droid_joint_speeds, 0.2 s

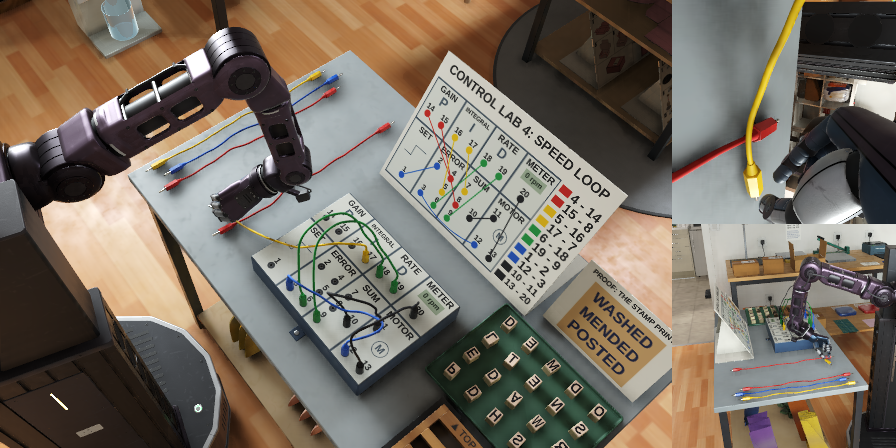R joints -1 116 -95 106 15 65 -69, 96 -387 32, 65 35 -67, -53 84 -8, 4, tips 13 28 103, 13 52 104, 5 36 62, -8 34 55, -18 33 50. Torso joints 582. Base. Camera -690 -292 1170, 49 -21 -85, -39 -92 1

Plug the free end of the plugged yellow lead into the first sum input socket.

[0.05, -0.32, -0.07, -0.27, 0.05, 0.16, -0.03, 0.88, 0.000, 0.000, 0.000, 0.000, 0.000, 0.000, 0.000, 0.000, 0.000, 0.000, 0.000, 0.000, 0.000, 0.000, 0.000, 0.000, 0.000, 0.000, 0.00]
